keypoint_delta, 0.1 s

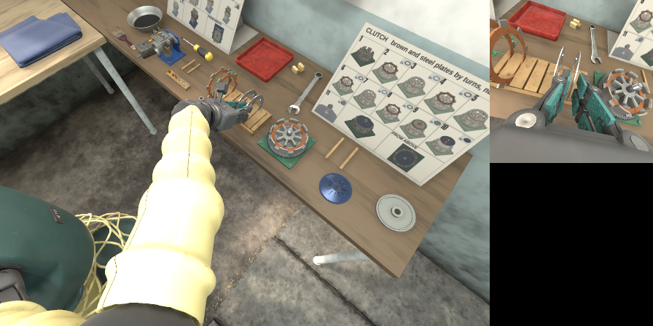R -18 591 459, 52 63 57, 73 2 -68, 14. Base. Camera 691, -2 91 42, 100 2 0

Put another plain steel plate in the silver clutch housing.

R500500500510500491490499511
